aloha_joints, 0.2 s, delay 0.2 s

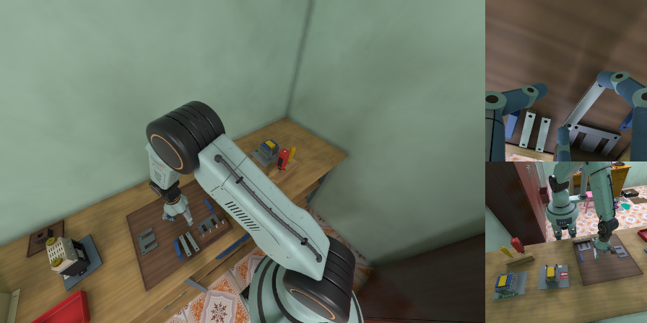R joints -23 44 103 0 28 123, 458 205 52, 0 3 -100, -18 -98 -3, 78, tips 0 -34 145, 48 22 147, -49 23 147. Torso joints 316. Base. Camera 33 164 768, 55 -39 -73, -58 -82 0
[-0.397, 0.768, 1.791, -0.005, 0.494, 2.151, 0.55, 0.000, -0.034, 0.145, 0.048, 0.022, 0.147, -0.049, 0.023, 0.147, 0.316, 0.000, 0.000, 0.000]

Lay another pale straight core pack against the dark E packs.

[-0.247, 0.790, 1.688, -0.214, 0.645, 2.157, 0.45, 0.000, -0.034, 0.145, 0.032, 0.019, 0.146, -0.033, 0.020, 0.146, 0.316, 0.000, 0.000, 0.000]
